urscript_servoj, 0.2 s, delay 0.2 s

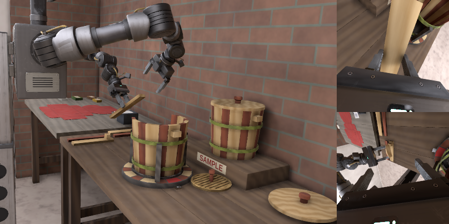R joints 111 27 -109 91 -43 44 -27, 534 -62 1150, -23 60 -77, 27 -72 -64, 110. L joints 88 45 -102 128 -36 -17 -73, 465 94 1007, 25 -64 -73, -84 -52 16, 48. Torso joints 791. Base. Camera -69 -1456 1311, 44 88 -20, 90 -44 6
servoj([1.9458, 0.4686, -1.9046, 1.5949, -0.7577, 0.7705, -0.4759]) # right
rq_move(0) # right
servoj([1.5343, 0.7782, -1.7838, 2.2300, -0.6317, -0.2911, -1.2673]) # left
rq_move(143) # left
set_torso([0.791])
set_base([0.000, 0.000, 0.0000])

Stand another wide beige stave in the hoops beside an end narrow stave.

servoj([1.9515, 0.4662, -1.9022, 1.5936, -0.7606, 0.7742, -0.4727]) # right
servoj([1.5116, 0.6887, -1.7273, 2.1357, -0.4868, -0.2729, -1.5365]) # left
rq_move(165) # left
set_torso([0.788])
set_base([0.000, 0.000, -0.0002])
